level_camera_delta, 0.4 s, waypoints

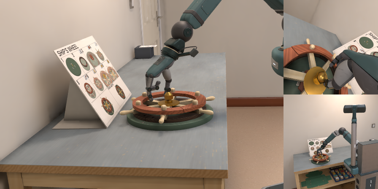R 35 343 1278, 0 100 0, -90 0 -43, 28, tips 8 18 123, 15 78 126, 7 43 74. Base. Camera 417, -2 25 97, 100 7 0

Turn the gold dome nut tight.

R518500493500500500507t508493502i500500500m500500500 B500500500
